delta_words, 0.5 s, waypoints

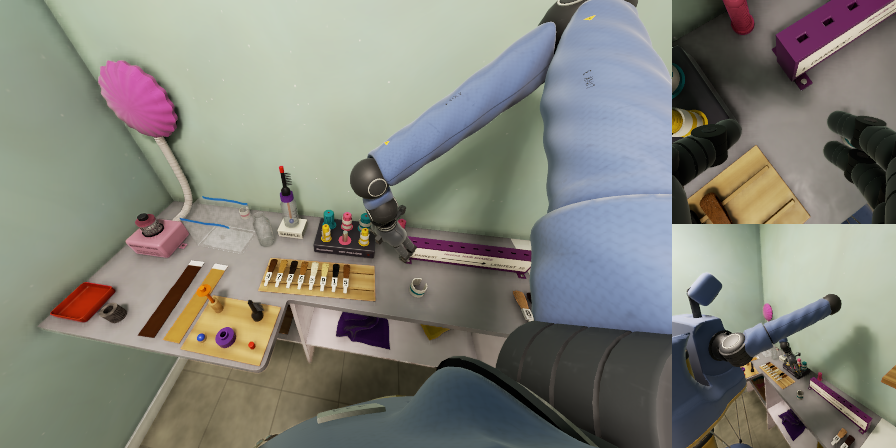R 195 600 505, 31 90 30, 68 1 -73, 77, tips 0 -50 177, 15 48 178, -15 49 178. Head -19 44. Camera 756, 0 70 71, 100 0 0

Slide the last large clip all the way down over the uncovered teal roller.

R right 77 down 27 near 68 tipaway 1 cw 29 tipright 2 open 1t500500500i500500500m500500500
